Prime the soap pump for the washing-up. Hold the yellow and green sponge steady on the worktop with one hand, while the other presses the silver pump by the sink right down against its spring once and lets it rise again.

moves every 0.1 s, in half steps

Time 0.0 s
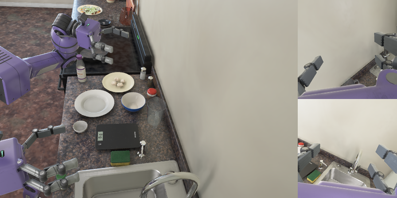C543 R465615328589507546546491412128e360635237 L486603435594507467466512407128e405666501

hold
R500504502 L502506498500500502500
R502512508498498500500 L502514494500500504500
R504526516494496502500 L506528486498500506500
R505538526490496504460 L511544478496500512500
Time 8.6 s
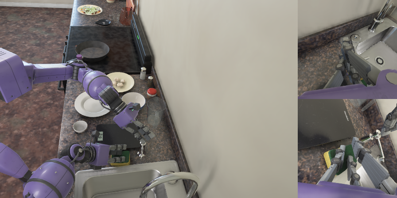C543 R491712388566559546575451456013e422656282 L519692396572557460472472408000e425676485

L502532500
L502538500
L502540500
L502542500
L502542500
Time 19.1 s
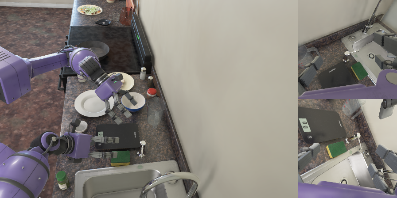C543 R476684378565560546575452456128e415635269 L500664407572557460472472408128e415663497

hold
hold
hold
hold
hold
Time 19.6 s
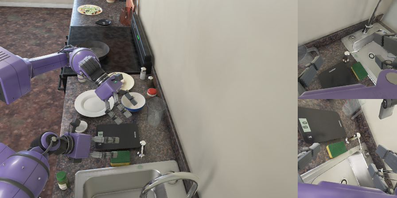C543 R476684378565560546575452456128e415635269 L500664407572557460472472408128e415663497

hold
hold
hold
hold
hold
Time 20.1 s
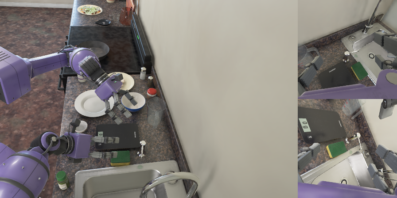C543 R476684378565560546575452456128e415635269 L500664407572557460472472408128e415663497

done
